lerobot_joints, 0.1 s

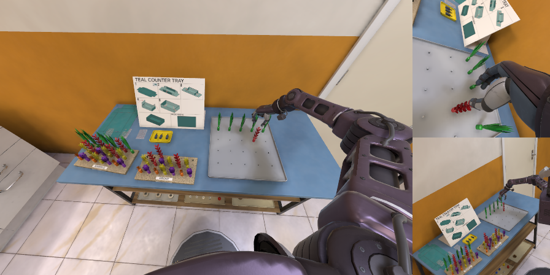R joints 80 62 -96 63 120 -47 -48, 565 -377 166, 0 0 -100, 81 58 0, 28, tips 13 19 105, 20 60 106, 5 59 105, -8 33 55, -18 33 50. Torso joints 731. Base. Head -12 50. Camera 127 -19 648, 63 -13 -77, -20 -98 0
{"j1.pos": 80.3, "j2.pos": 61.5, "j3.pos": -95.5, "j4.pos": 63.1, "j5.pos": 119.7, "j6.pos": -47.0, "j7.pos": -47.8, "grip.pos": 34, "thumb_x.pos": 13.0, "thumb_y.pos": 19.2, "thumb_z.pos": 104.8, "index_x.pos": 19.6, "index_y.pos": 59.5, "index_z.pos": 105.8, "middle_x.pos": 5.2, "middle_y.pos": 59.4, "middle_z.pos": 105.0, "ring_x.pos": -8.4, "ring_y.pos": 33.4, "ring_z.pos": 55.4, "little_x.pos": -17.9, "little_y.pos": 32.5, "little_z.pos": 49.8, "t1.pos": 730.8, "forward.pos": 0.0, "left.pos": 0.0, "turn_left.pos": 0.0, "pan.pos": -11.6, "tilt.pos": 50.0}

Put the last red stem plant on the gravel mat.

{"j1.pos": 76.9, "j2.pos": 59.7, "j3.pos": -93.1, "j4.pos": 56.3, "j5.pos": 123.0, "j6.pos": -47.8, "j7.pos": -54.0, "grip.pos": 34, "thumb_x.pos": 13.0, "thumb_y.pos": 19.3, "thumb_z.pos": 104.8, "index_x.pos": 19.5, "index_y.pos": 59.6, "index_z.pos": 105.7, "middle_x.pos": 5.2, "middle_y.pos": 59.1, "middle_z.pos": 104.8, "ring_x.pos": -8.4, "ring_y.pos": 33.4, "ring_z.pos": 55.4, "little_x.pos": -17.6, "little_y.pos": 32.5, "little_z.pos": 50.0, "t1.pos": 730.8, "forward.pos": 0.0, "left.pos": 0.0, "turn_left.pos": 0.0, "pan.pos": -11.6, "tilt.pos": 50.0}
